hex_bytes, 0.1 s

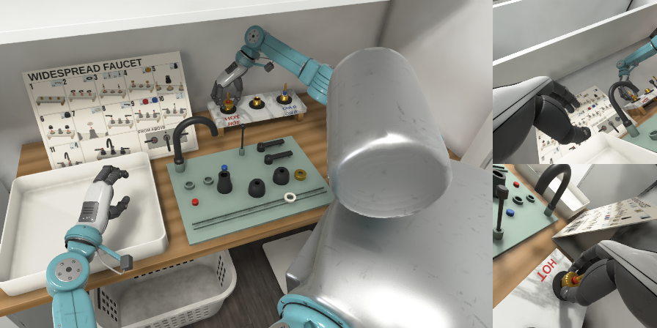R -46 618 945, 0 100 0, -93 0 -37, 26, tips 16 27 124, 22 67 125, 4 69 125. L -265 561 508, 15 52 84, 8 84 -53, 40, tips 15 -19 124, 21 -75 125, 4 -74 125. Base. Camera 709, 1 69 73, 100 -2 0

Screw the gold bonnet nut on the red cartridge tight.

8068098028167F4929E10800800800800800800800800800800800800800800800942800800800800800800800800800800800800
